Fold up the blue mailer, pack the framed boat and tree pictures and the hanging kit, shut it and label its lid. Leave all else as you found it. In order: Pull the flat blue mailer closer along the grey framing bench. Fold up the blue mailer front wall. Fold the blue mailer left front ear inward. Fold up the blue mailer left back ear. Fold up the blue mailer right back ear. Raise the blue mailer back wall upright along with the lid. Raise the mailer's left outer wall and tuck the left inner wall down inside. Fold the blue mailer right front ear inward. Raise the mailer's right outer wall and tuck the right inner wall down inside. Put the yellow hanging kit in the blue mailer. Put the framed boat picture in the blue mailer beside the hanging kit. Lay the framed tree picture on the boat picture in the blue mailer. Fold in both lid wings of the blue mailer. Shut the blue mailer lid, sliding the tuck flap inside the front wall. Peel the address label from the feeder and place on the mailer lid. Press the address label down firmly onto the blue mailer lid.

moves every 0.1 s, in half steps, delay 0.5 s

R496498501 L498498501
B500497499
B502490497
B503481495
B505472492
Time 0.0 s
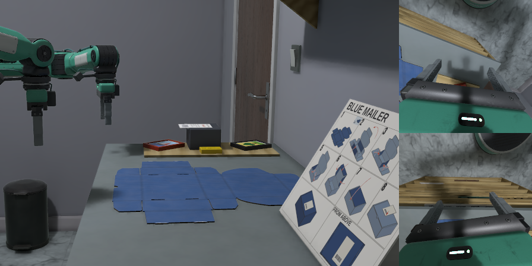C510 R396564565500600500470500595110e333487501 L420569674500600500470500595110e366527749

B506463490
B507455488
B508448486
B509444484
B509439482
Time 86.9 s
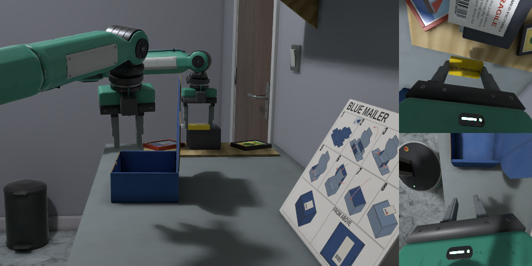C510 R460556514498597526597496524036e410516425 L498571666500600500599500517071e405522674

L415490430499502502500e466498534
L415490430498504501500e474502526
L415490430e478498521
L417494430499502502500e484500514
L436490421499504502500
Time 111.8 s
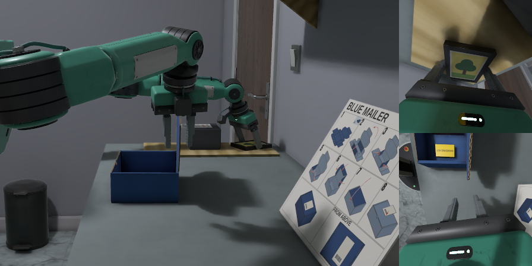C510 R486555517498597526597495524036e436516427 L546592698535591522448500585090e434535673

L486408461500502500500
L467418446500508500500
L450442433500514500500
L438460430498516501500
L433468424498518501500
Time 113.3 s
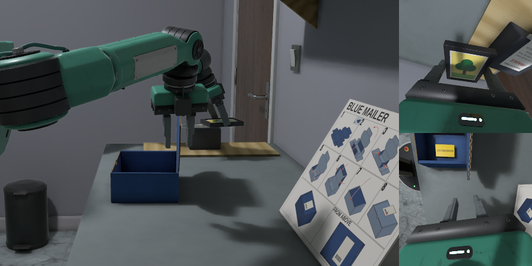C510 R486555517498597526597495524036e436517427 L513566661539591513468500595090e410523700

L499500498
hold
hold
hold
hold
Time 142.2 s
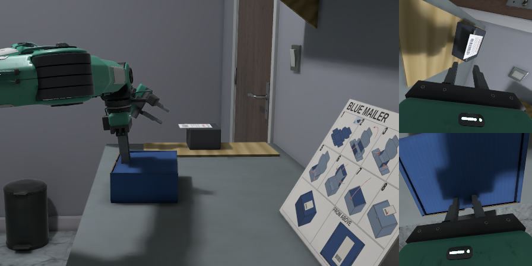C510 R451578571510599501505500400030e436516479 L471567692586550510550414507036e338520716

R579466438500500508500
R576464442500500506500
R569466444500502506500
R541480463
R512492487
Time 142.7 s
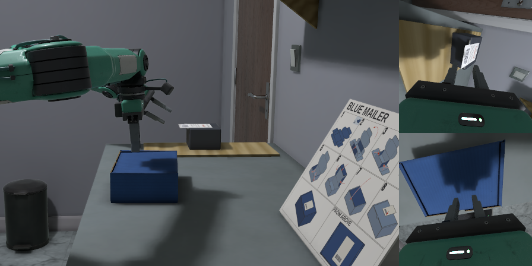C510 R465567560504600500505500400030e434513473 L471567692586550510550413506036e338520716

R499498498
hold
hold
hold
L497496495
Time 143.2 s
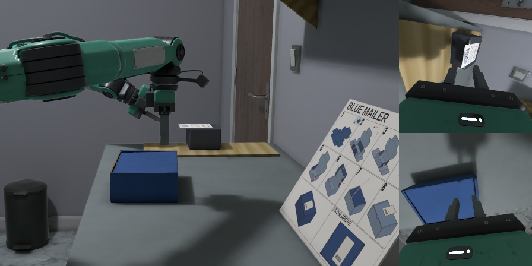C510 R477561551499600500505500400030e433512470 L471567692586550510550413506036e338520716

R497498495 L498496493
hold
hold
hold
L516520500e530490496
L536540503e552488491
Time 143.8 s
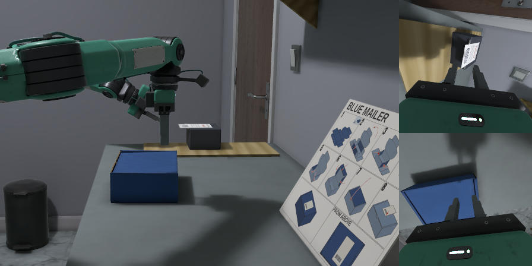C510 R477561551500600500505500400030e433512469 L471567692586550510550413506036e338520716

L550534505e561490487
L554514506e560492485
R499498498 L548496505e552486485
L534490503
L516490500
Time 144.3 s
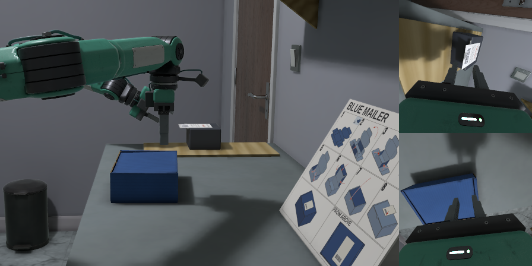C510 R477561551500600500505500400030e433511469 L477572692586550510550413506036e343519715

hold
L498496499
hold
L499496498500498500464
hold
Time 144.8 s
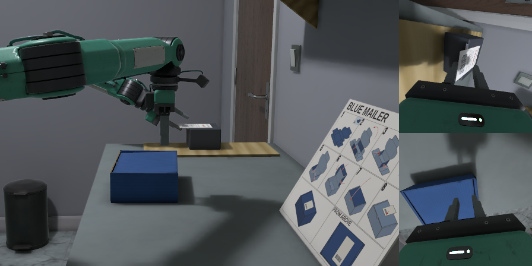C510 R477561551500600500505500400030e434511469 L487572694586550510550413506036e354516712

hold
L497498497
hold
hold
R498498499500498500500 L499486498
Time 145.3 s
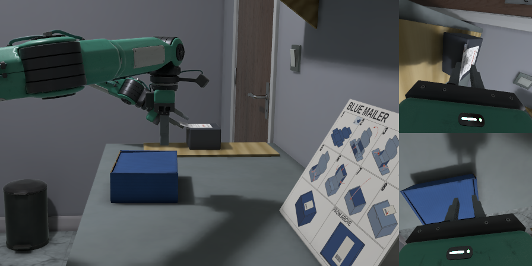C510 R477561551500600500505500400030e433511469 L487572694586550511550413506001e354516712

R496498501 L499472498e500498500
R496498501500498500500 L497454497e496496501
L495438495e494488500
L494428482
L493430463502502501500
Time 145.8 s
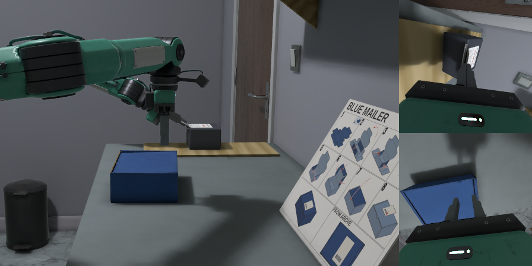C510 R477561551500600500505500400030e434511469 L487571694586550511550413507000e354516712

L485456432
L480482406500502500500
L476494394e527494491
L475496392500502500500e535488486
L475496392e540488484
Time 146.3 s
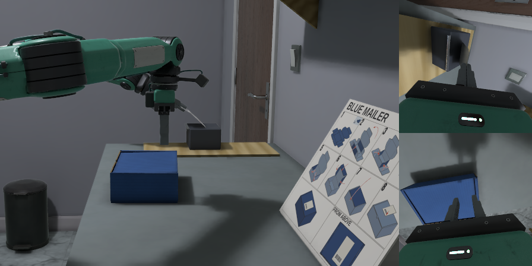C510 R477561551500600500506500400030e434511470 L486556690586550510550413506000e351513712

L477498392e546490481
L477500392500502500500e554488475
L477500392e557484472
L475500392500502500500e563484465
L475500392e566486462
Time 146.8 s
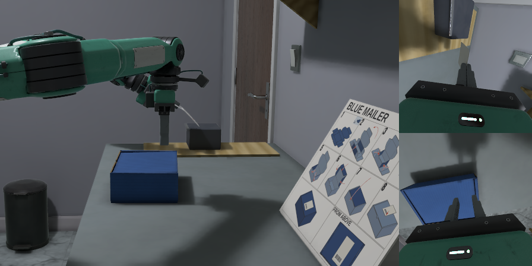C510 R477562551500600500506500400030e434511470 L479554659586550509550414505000e358511710

L475502392500502500500e570486456
L476502394500502500500e574490447
L477502392500502500500e576488442
L475504394500502500500e576488433
L475502392e575490427
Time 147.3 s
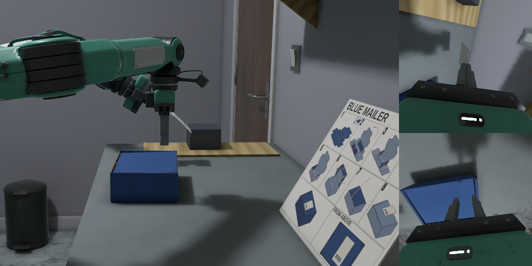C510 R477561551500600500506500400030e434511470 L474554633586550508550413504000e373507701

L475504392500502500500e573492420
L476506394
L476504396500502500500
L475504394e561500402
L477502401e552496404
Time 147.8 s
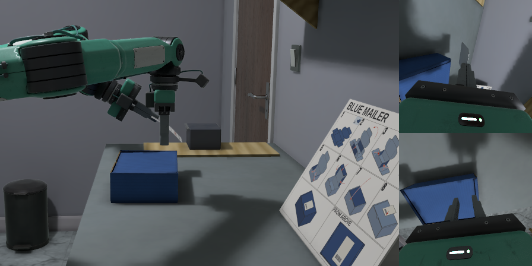C510 R477561551500600500506500400030e434511470 L468555603586550507550413504000e394503684

L485500440e530502442
L493498481
hold
hold
hold
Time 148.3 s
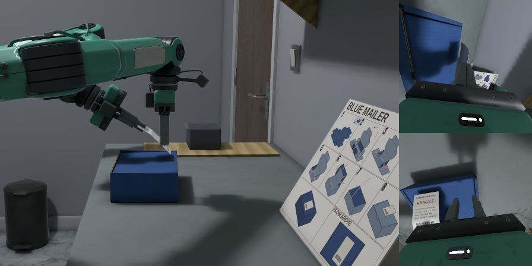C510 R477561551500600500506500400030e434511470 L462557574586550506550413503000e411502659

hold
L498500501
hold
hold
hold
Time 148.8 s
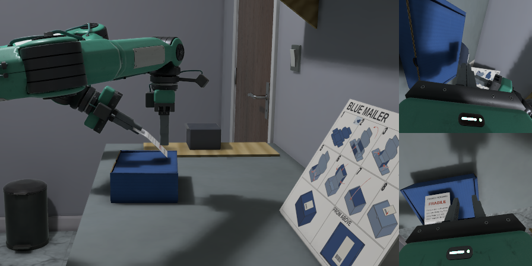C510 R477561551500600500506500400030e434511470 L461557572586550506550413503000e412502657

R498504524 L504514501
R499508551 L506530502500498500500
R500510562 L493538502
R501510560 L477538502
R497512557 L473536499
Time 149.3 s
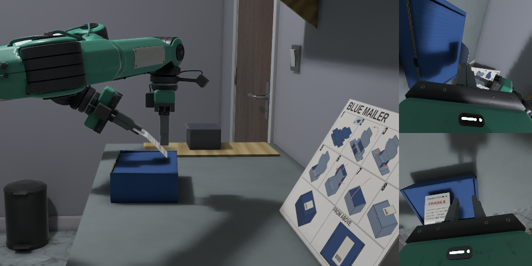C510 R477561551500600500506500400030e434511470 L461557572586550506550413503000e412502657

R494514552 L478534498
R486528538 L484532498e507518489
R478542521 L488528499
R481548507 L492518498
R489544501 L496510499
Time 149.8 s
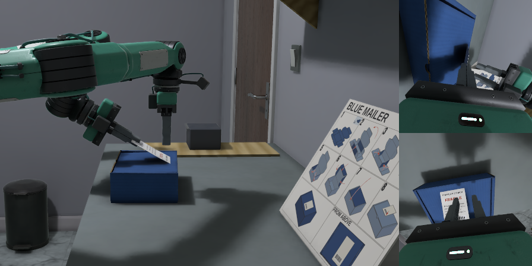C510 R478565566499600500506500400030e436513484 L458567572586550506550413504000e414509656

R494536498 L496504499
R499524498
R499516498
L496500499500500500500
hold
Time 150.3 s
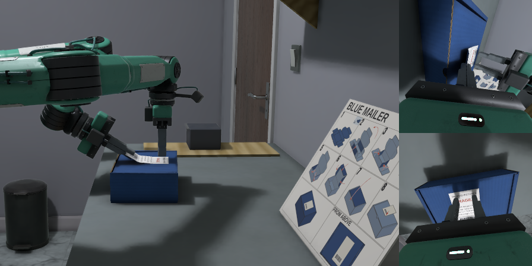C510 R474577572500600500506500400030e437518488 L456574572586550506550413504000e416513654

hold
L498498499500500500512
hold
hold
hold
